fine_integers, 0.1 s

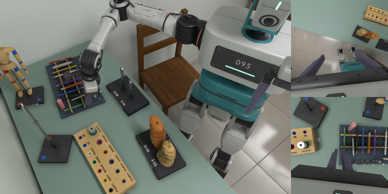R 384 -543 74, 13 -20 -97, -65 -76 7, 18. L 349 128 417, 0 0 -100, 0 -100 0, 128. Base. Camera 761 -12 884, -52 -31 -80, -51 86 0
38382,-54252,7420,28058,-10200,2865,1766,34932,12843,41747,31402,0,-34,12800,0,0,0

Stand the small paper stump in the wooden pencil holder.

36374,-56204,7477,27613,-8656,4180,1766,34934,12844,41748,31406,0,-16,12800,0,0,-3
